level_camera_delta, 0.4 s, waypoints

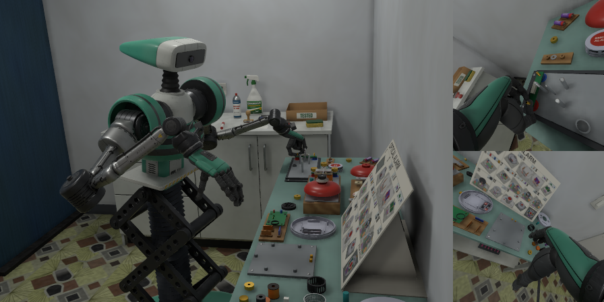R -51 455 1149, 0 100 -1, 92 0 -39, 96, tips 15 -12 123, 21 106 124, 4 106 125, -13 107 122, -28 104 102. L 278 624 2011, 0 100 0, -86 0 -52, 5, tips 18 -32 107, 18 -60 108, 7 -45 64, -10 -41 58, -22 -41 52. Base. Camera 648, -2 28 96, 100 7 0

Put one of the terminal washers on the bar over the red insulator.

R500500500t500500500i500500500m500500500r500500500l500500500 L500501500500500500505t500504500i500498500m500500500r500501500l501501501 B500500500
